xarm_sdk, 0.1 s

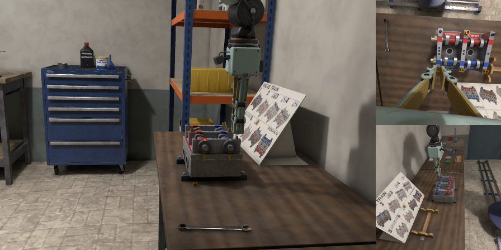R 133 -834 183, 0 0 -100, 100 -7 0, 12. Base. Camera -879 -543 427, 96 -13 -23, -12 -99 3
arm.set_servo_cartesian([132.8, -833.7, 182.6, 179.8, 0.2, 85.7])
arm.set_gripper_position(58)
base.move(0.0, 0.0, 0.0)

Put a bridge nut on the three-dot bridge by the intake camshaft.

arm.set_servo_cartesian([132.8, -833.7, 177.6, 179.8, 0.1, 85.7])
arm.set_gripper_position(0)
base.move(0.0, -0.1, 0.0)
